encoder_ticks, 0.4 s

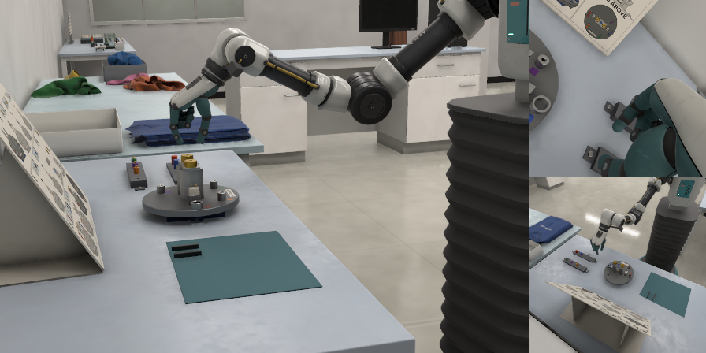R joints 41 20 78 9 -80 2, 615 -417 115, -2 -11 -99, 98 -18 1, 16, tips 15 25 125, 15 69 125, 6 44 74, -10 40 66, -21 39 59. Torso joints 327. Base. Camera 1051 1013 407, -38 -89 -25, -92 40 -2
2514,2278,2940,2146,1136,2073,16,15,25,125,15,69,125,6,44,74,-10,40,66,-21,39,59,327,0,0,2048

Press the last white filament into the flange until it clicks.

2489,2442,2846,2395,1230,2042,16,15,25,125,15,69,125,6,44,74,-10,40,65,-21,39,60,327,0,0,2048
